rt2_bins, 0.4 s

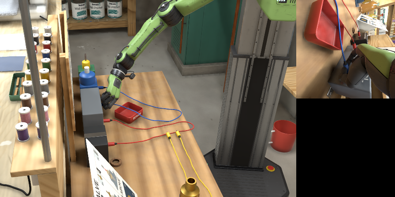R 235 -713 45, 19 -65 -74, 95 31 -3, 0, tips 24 37 105, 19 59 107, 6 45 62, -10 43 56. Base. Camera 1583 -437 949, -84 -5 -53, -7 100 2

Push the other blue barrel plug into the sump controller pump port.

0 128 133 126 131 134 129 254 130 117 136 126 139 136 128 128 128 128 128 128 128 128 128
